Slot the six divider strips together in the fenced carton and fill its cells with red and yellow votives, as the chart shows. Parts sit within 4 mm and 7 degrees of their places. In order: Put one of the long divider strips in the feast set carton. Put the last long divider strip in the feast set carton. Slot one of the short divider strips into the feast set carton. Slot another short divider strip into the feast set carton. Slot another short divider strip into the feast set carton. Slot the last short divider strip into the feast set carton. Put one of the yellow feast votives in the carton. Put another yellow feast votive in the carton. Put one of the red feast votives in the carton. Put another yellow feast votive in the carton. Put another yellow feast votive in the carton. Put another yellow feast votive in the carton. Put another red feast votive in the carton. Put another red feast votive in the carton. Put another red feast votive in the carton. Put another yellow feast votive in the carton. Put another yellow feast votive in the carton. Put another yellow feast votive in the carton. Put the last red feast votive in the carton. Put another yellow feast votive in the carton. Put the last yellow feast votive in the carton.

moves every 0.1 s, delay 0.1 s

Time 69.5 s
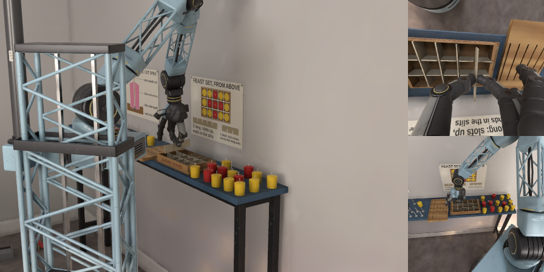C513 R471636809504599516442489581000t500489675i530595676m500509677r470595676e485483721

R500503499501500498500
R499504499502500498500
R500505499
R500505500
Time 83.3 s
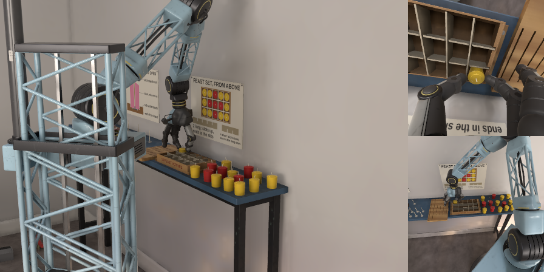C513 R477644820507599510433497574039t500468676i530594676m500530678r470595676e489493733

R512477487499500501500t500497500i500509496m500503500r500508496
R521477477i500519490m500504500r500516491
R529485469498500502500t500497500i500520489r500517490
R533493465498500502500t500498500i500516489r500516490e516496464
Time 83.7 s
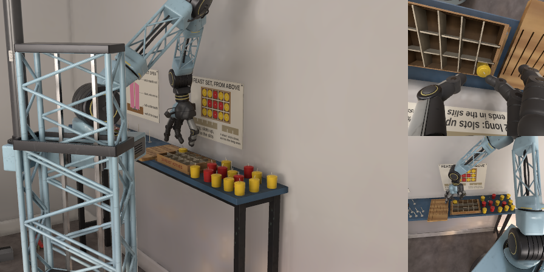C513 R484634813507599509433498574044t500465676i530607670m500532678r470605671e491487720

R535499464498501503500i500512491m500501500r500512491
R535500463497501503500i500509492r500510492
R535500463497500502500r500508494
R534501463498500502500i500502498e514502467
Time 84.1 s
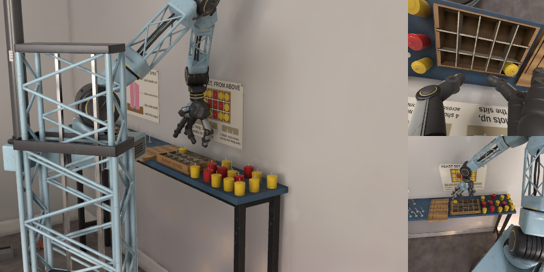C513 R497633799503600507433497574046t500464676i530622659m500534678r470619661e497487709

R535500463498500502500i500503497e514503466
R535500463497500502500i500503497e512504468
R533501465497500502500i500503497e510504471
R529502468498500502500i500503497e509505474
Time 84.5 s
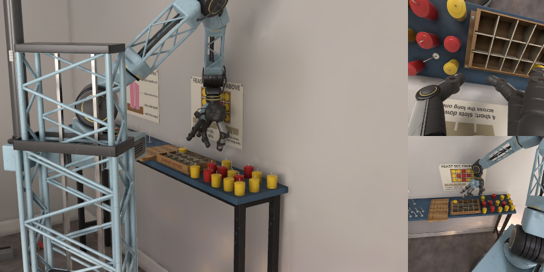C513 R514633781500600503433497574046t500464676i530619662m500534678r470624657e503489691

R522504477i500503497e508505482
R513506486i500503497
R506504494499500500500i500503497
hold
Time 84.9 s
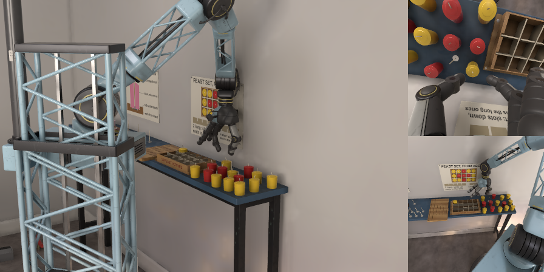C513 R522635773498600502433497574046t500464676i530617664m500534678r470624658e506490685

R500500500i500505496
Ri500506495
Ri500505496
Ri500505496
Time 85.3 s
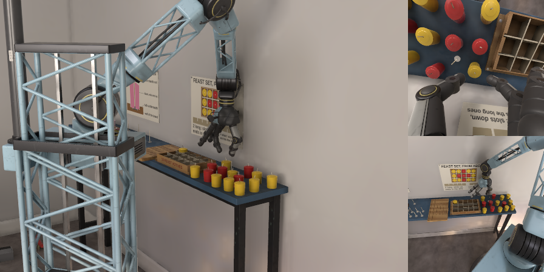C513 R522635772498600502433498574046t500464676i530618663m500534678r470624658e506490685

Ri500505496
Ri500505496
R500501500
R502508500
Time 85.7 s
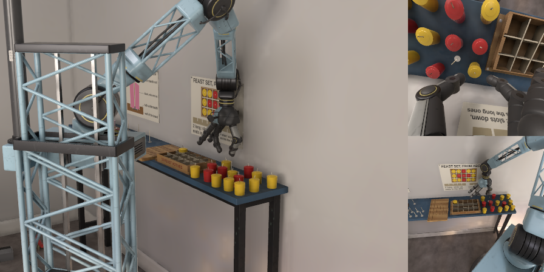C513 R522635772498600502433498574046t500464676i530624658m500534678r470624658e506490685

R503517500500501500500i500502498
R502521500
R500520500t500502500i500502498m500499500
R500515499t500505500m500495500
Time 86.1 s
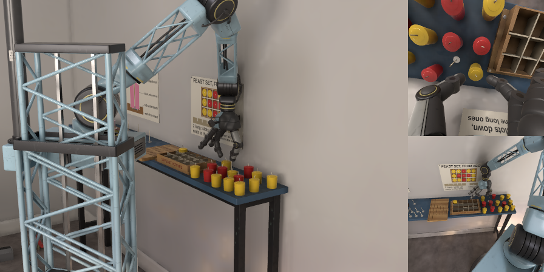C513 R523641772498600502434497575046t500464676i530623659m500534678r470624658e508494688

R500509499
R500504500t500505500m500495500
Rt500505500m500495500
Rt500503499i500502498m500496499
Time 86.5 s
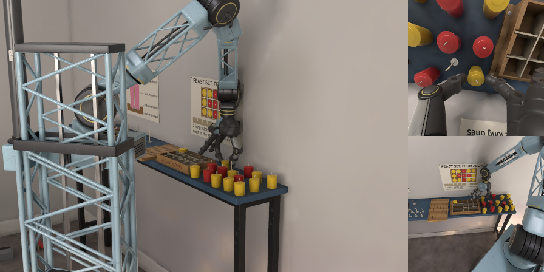C513 R523646772498600502434498575038t500468676i530622659m500529678r470624658e510496690

Rt500505499i500498501m500492498r500497503
Rt500506498i500494505m500490497r500492507
Rt500507498i500492506m500489497r500490508
R499498500t500508498i500494505m500489497r500491507
